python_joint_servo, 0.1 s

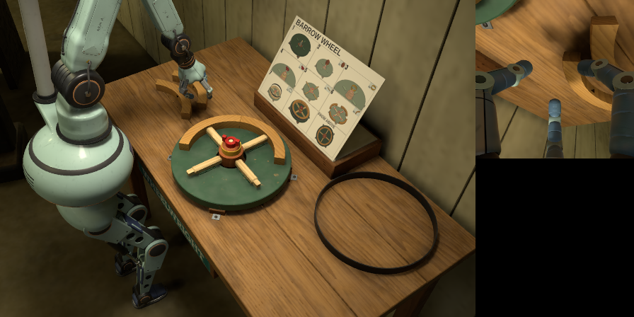R joints -4 17 138 0 -1 -99, 387 27 112, 32 3 -95, -21 98 -4, 62, tips 0 -39 147, 34 19 147, -34 20 146. Torso joints 292. Base. Camera -242 -1194 1207, 37 58 -73, 84 -54 0
arm.servo_j([-0.064, 0.294, 2.416, 0.003, -0.016, -1.734])
arm.gripper.move(0.062)
arm.move_thumb(0.000, -0.039, 0.147)
arm.move_index(0.034, 0.019, 0.147)
arm.move_middle(-0.034, 0.020, 0.146)
torso.move(0.292)
base.move(0.000, 0.000, 0.000)

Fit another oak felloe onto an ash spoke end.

arm.servo_j([-0.192, 0.306, 2.405, 0.038, -0.027, -1.810])
arm.move_index(0.034, 0.020, 0.146)
